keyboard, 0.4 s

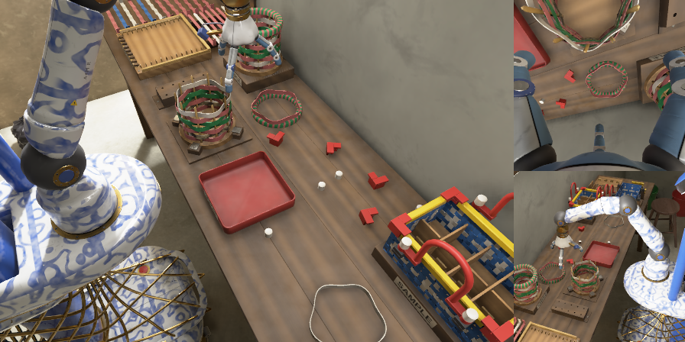R -45 566 821, 3 100 1, 34 -2 94, 142, tips 0 -96 138, 83 48 137, -83 48 138. Base. Camera 757, -1 77 63, 100 1 0

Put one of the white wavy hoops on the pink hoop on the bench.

> a77 s35 e13
